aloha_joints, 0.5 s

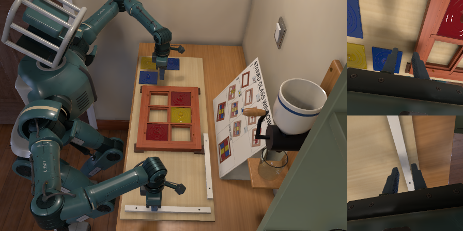R joints 112 76 -110 107 -85 89 -150, 411 -391 65, 0 0 -100, 0 -100 0, 28. L joints 116 57 -114 113 102 -83 50, 416 254 81, 0 0 -100, -5 -100 0, 31. Torso joints 252. Base. Camera 438 -934 1118, 2 67 -74, 100 1 4
[2.029, 0.995, -1.991, 1.979, 1.782, -1.447, 0.873, 0.29, 1.949, 1.321, -1.925, 1.865, -1.479, 1.553, -2.615, 0.25, 0.252, 0.000, 0.000, 0.000]

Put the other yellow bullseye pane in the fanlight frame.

[2.123, 1.414, -2.031, 2.062, 1.684, -1.608, 0.622, 0.29, 1.947, 1.321, -1.927, 1.866, -1.481, 1.551, -2.613, 0.25, 0.253, 0.000, 0.000, 0.000]
